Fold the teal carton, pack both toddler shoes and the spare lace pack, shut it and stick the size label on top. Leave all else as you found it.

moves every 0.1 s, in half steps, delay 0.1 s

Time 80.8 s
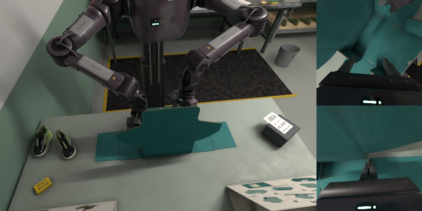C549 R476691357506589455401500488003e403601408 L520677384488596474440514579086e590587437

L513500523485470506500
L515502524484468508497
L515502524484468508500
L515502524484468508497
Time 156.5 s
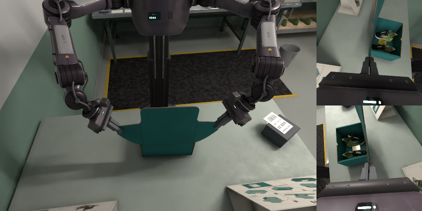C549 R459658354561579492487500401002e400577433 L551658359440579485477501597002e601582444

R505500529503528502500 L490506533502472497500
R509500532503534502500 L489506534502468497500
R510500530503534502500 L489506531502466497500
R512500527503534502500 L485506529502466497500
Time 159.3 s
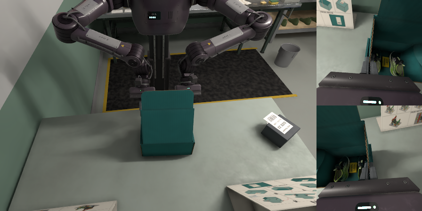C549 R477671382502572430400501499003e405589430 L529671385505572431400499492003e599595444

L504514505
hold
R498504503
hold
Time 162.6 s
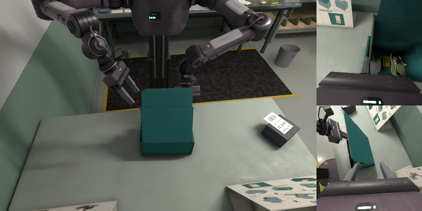C549 R474628371552583479489482402067e388572443 L529673386504572430400499492002e600596444

R564498486498484506500
R580512491498494503514
R573522503499498502500e547502468
R554526518500500500503e526506482
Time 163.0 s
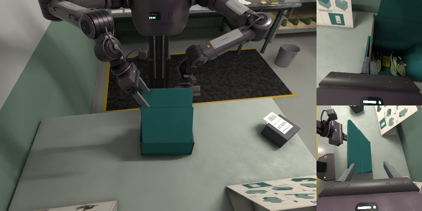C549 R487627367551585484503480402092e401569433 L529673386504572430400499492002e600596444

R528534529
R507544533498500499495
R497552528
R497560518500500500479
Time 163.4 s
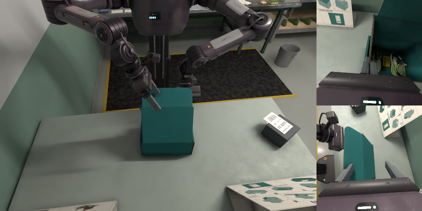C549 R495634372551585484503480402095e402572432 L529673386504572430400498492002e600596444

R496562505 L503500500
R498562496500502500481
R499554494502502501500
R497558498508502503487
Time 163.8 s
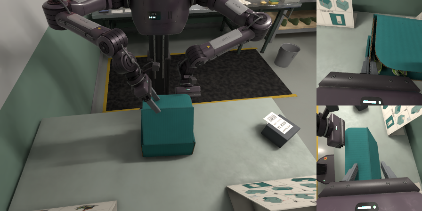C549 R495644374552584486504481402061e401577432 L530673385506571430400500491002e599596444

R498562499510502503500
R500564497509502504491
R502564494506502505500e521516486
R502548491506502502493
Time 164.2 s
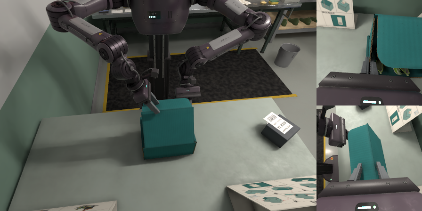C549 R494650375551586494504491401041e405579430 L530674386507571430400501491003e599596444

R499532494506502502500
R497528498508502503500
R497526498506500502500
R495524496506500502500
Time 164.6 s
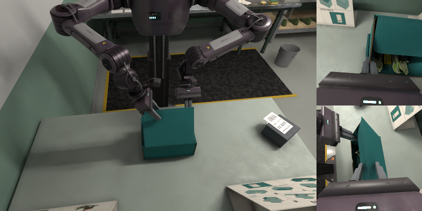C549 R495654371551586497503495400036e409580428 L530674385506573432400500491002e599597444

R496522499
hold
hold
hold
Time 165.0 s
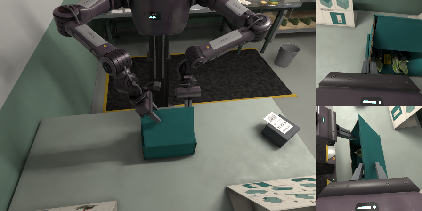C549 R495656370551586499503496400036e411581427 L530674386506573432400501491002e599597444

L498494503499502502518
hold
hold
hold
hold
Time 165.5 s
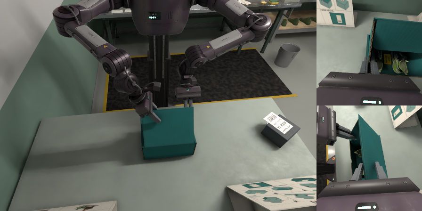C549 R495657370551586499503497400036e411581427 L529673386506572431400500492015e599596444

hold
L499500502
hold
L499494504500500500504
L499476524
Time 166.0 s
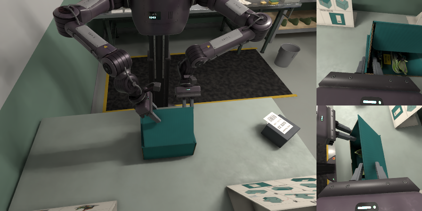C549 R495657370551586499503497400035e411581427 L529673386505572431400500492020e599596444

L501460541500502500507
R496510509494500501500 L520462536498510499500e543488533
R495516514486500499500 L543474523498520499510
R494524521477502500500 L557482514497528500500
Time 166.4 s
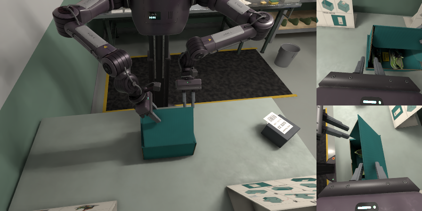C549 R495658371551586497504495400035e410581427 L531666392503572431400500496027e604595448

R495532526470502500500 L565486507497532500500
R494536528467500497500 L567486501497534500500
R493536525465500496500 L566486500497534500504
R494536521465500496500 L567490501497534500500
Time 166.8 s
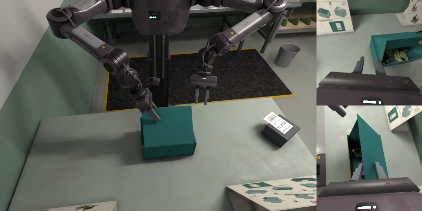C549 R495663375552583479503473404036e399586433 L545663394487571431402500518030e622587472

R494538521467500497500 L567492501497534500500
R494538518470500497500e481528521 L568494499500534500500
R495534516476500499510e485522516 L568494499501534498500
R495524514493498502500e502510501 L567494501501532498500
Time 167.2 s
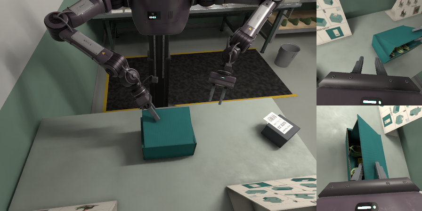C549 R494671379555573458502449414036e393592439 L560661394469570436410500543034e628584492

R497514513514494505523 L560496501501530498500
R500506510525494507500 L544498501502522501500
R501498508529496505523 L527498501502514501500
R497498513533496503500 L512498501
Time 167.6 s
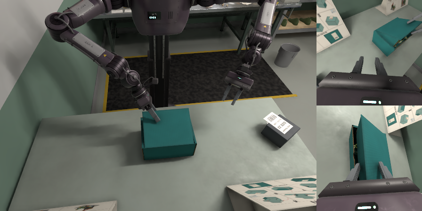C549 R495674382554576464507453412060e394592438 L574661393456571444421500562034e628583499

R495496516535498504512
R493500522535500504500
R495502519533502503505
R495516519529500502500
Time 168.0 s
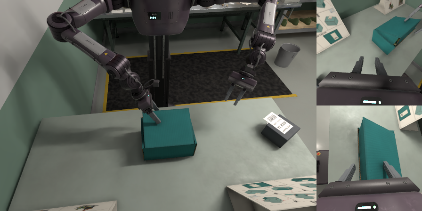C549 R494674385552584485509477403084e399590434 L576660393455571446423500564034e629583499

R497526518523500503500
R497532513516500502500
R497530508509500502500
R496524505
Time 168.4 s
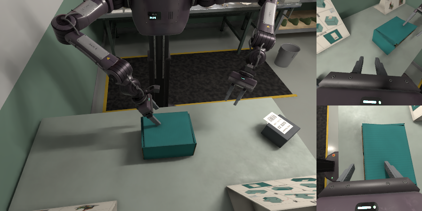C549 R494678388550586500509495401089e403591431 L576661393455571446423500564034e629583499

R498518503
R498510503
hold
R498504503503500500500 L497498500
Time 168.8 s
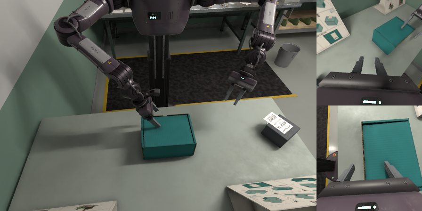C549 R494682388550587501509496400090e404593431 L575660393455571446423500564034e629583499

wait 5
L497498500
hold
hold
hold
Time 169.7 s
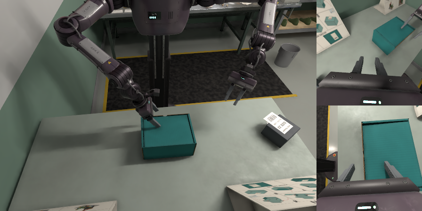C549 R494682388551586501509496400089e404593431 L575660393455571446423500564034e628583499

hold
L496496499498502499500
L492496497498506496500
L488496496496508495500
L483496492494508495500
L480496490490512493500
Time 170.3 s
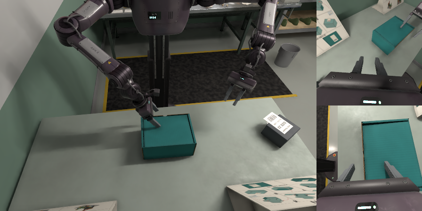C549 R494682388551586501509496400089e404593431 L574660392455571446425503567034e628583497

L474496488490514490500
L468496486488516489500
Re508502496 L462494484487520490500e495512471
L458494483484522491500e493520472
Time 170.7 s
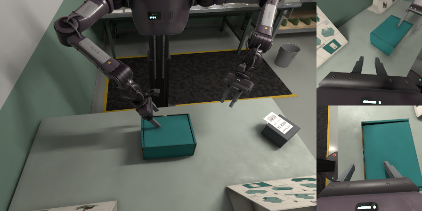C549 R494682388551586501509496400089e404593431 L569659389454570446433513573034e628584493

L451496482483524489500e493520467
L445492480480524490500e491520463
L439492481480524490500e490526464
L436490481479524491500e487536465
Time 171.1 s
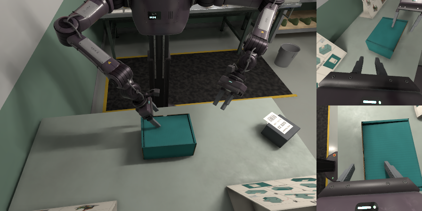C549 R494682388551586501509496400089e404593431 L558658384449566445449528582034e627588487

L433490482478524493500e486542469
L432488483474522495500e483544472
L433486482472520497500e483548477
L438486483472518497500e479554479
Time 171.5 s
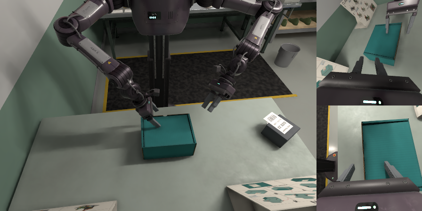C549 R494682388551586501509496400089e404593431 L544656380442560444467545583034e624596481

L442484483472516497500e477562487
L451484482474512498500e475566496
L462486484473506499500e472566504
L478488483473502499500e470568513
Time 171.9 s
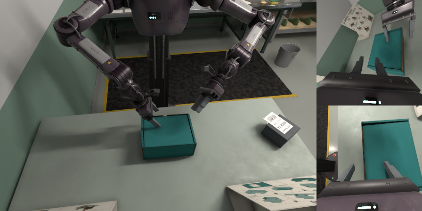C549 R494682388551586501509496400089e404593431 L531653376436549440478562575034e619609478

L495492481476498499500e468568519
L510498480477494497500e467568527
L523502483478490496500e465566536
L540508488481486495500e462562544
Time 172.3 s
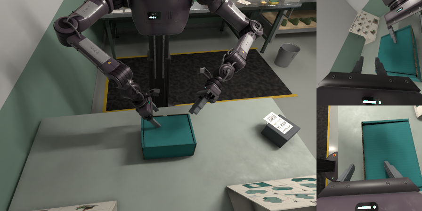C549 R494682388551586501509496400089e404593431 L530651371438537431478576561034e613623483

L554512491484482495500e460558552
L566516495485480496500e459552557
L577516501486478499500e458548561
L588516510487476497500e455542566
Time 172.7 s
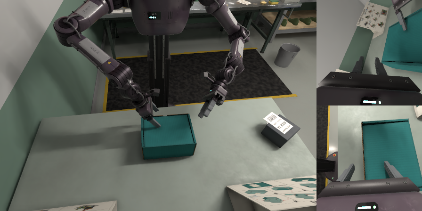C549 R494682388551586501509496400089e404593431 L542654369448530420474584548034e605636495

L597518518488474496500e454534570
L605520527488472496500e454526570
L612524538489470494500e455518572
L616526549492470491500e457512570
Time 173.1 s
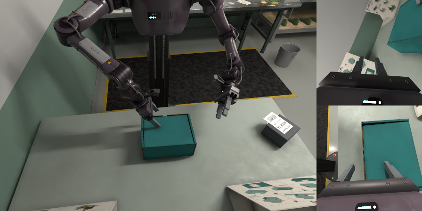C549 R494682388551586501509496400089e404593431 L564659372466523409468588534034e595643512

L617526557494470488500e457506566
L614526565497472485500e461500561
L608526570499474484500e465496556
L601524572501476486500e466494552
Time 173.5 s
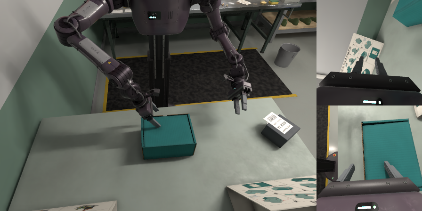C549 R494682388551586501509496400089e404593431 L590665385490520403470593523034e586644528

L593522573502478484500e468490546
L582518570503480482500e471488541
L570514566504482485500e476490535
L558510559504484488500e481490528
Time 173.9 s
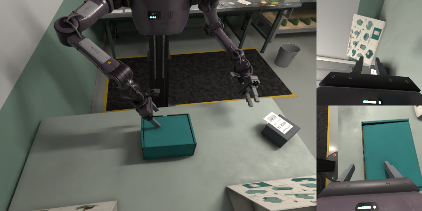C549 R494682388551586501509496400089e405593431 L612670401509522403478596520034e579641539

L546506548503488490500e486492522
L534504538503492492500e488494516
L522502527502494494500
L510500513
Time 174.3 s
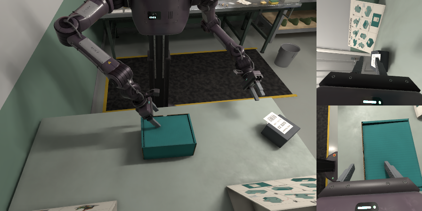C549 R494682388551586501509496400089e404593431 L623672413520524405484596521034e575639545

L502500504
hold
hold
R498480503502500501485e504486495 L504512491
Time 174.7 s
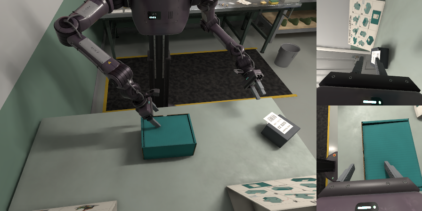C549 R494682388551586501509496400089e405593431 L624673414521524405485597521034e575639545

R493458500502500501460e498472496 L513530480
R483446479502500501460 L523546470
R465452466504500505460 L531558463
R455456453502500507460 L529554459
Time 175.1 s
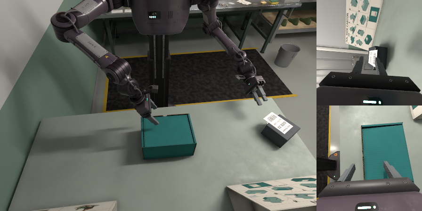C549 R491674385549587502509497400078e404589431 L628681409521524405485597521034e577641540

R450464450502500507460 L528544461501498498495
R448466450502502507460 L525526467
R451468455502502507460 L521510473500500500494
R464476468501500506472 L515502481
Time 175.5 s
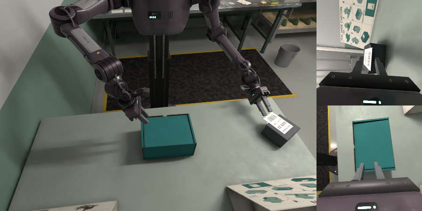C549 R481666373544590504508500400021e405582429 L635690400522524405485597521034e582645528

R477484480 L508500489
R489492492 L502500497
hold
hold
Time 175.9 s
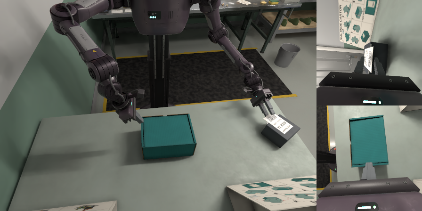C549 R477663369543590504508500400000e407580428 L637690397522524405485597521028e584646524

L496498502500500500472
hold
L499498502
R498498503
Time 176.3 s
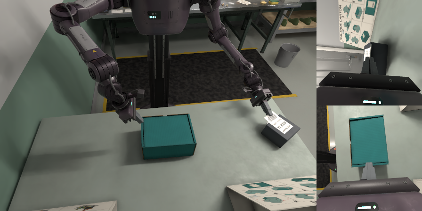C549 R477663369543590504508500400000e407580428 L637690397522524405485597521000e584646524

hold
hold
hold
L498494503
L498482503
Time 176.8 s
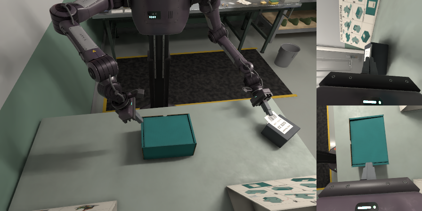C549 R476663369543590504508500400000e407580428 L637690397522523405485597521000e584646524

L496464505
L494446508
L490428513
L486414515e500492530
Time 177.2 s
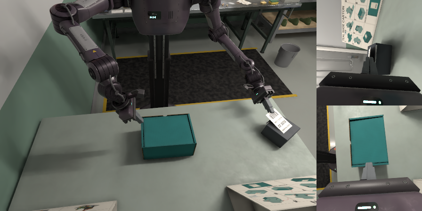C549 R477663369543590504508500400000e407580428 L636683398522524405485597521000e585644527

L473420512500502500500e495494526
L454436505500506500500
L430460497500508500500
L407482490500510500500
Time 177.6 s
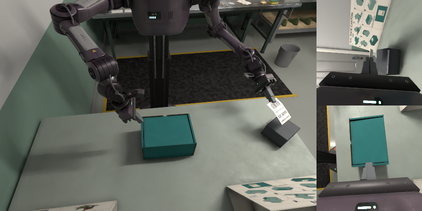C549 R476663369543590504508500400000e407580428 L630667400520524405485596522000e583642534

L398492485498512499500
L395496485498514499500
L395498485500514500500
L395500485500514500500
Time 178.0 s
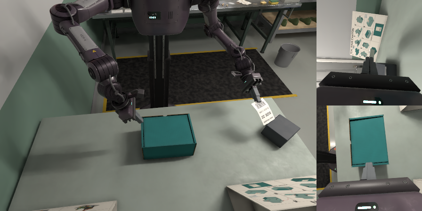C549 R476663369543590504508500400000e407580428 L609664396511524404488597523000e579643536

L395498485498514499500
L395498485500514500500
L395498485500514500500e475516486
L395498485500514500500e472518484
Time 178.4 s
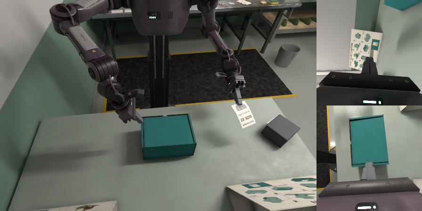C549 R476663369543590504508500400000e407580428 L585664393501524403490597524000e574645536

L394498487500514500500
L394498487499514502500
L395498485499514502500
L397500487500514500500
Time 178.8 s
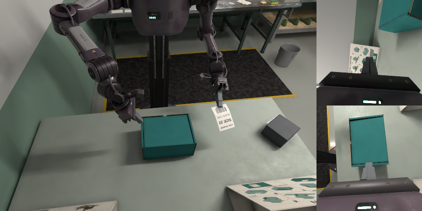C549 R476663369543590504508500400000e407580428 L562664389491524403492597525000e568648533

L397500487500514500500e469516471
L397498487500514500500e465516470
L395496485500514500500
L396500488500514500500
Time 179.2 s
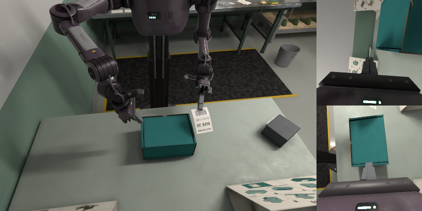C549 R476663369543590504508500400000e407580428 L538664385481524405495597525000e562651527

L399500488500512500500
L400502486500510500500e457512464
L400506486500508500500e450508464
L409512488e453506466
